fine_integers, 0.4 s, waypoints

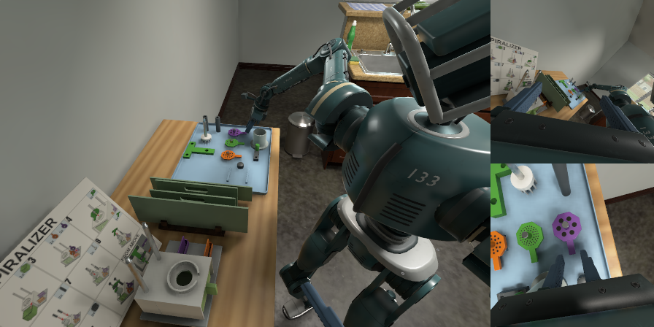R 57 -693 47, 33 -22 -92, -57 -82 -1, 31. L 483 135 423, -7 -99 -10, -91 2 42, 110. Base. Camera 537 190 715, -35 -66 -66, -89 46 1
5654,-69266,4681,28390,-8823,5876,3131,48324,13455,42282,14307,-9855,8028,11000,0,0,0

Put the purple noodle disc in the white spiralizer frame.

6576,-70050,1928,28393,-8801,5872,3131,48318,13455,42286,14306,-9855,8029,11000,-26,-8,-1
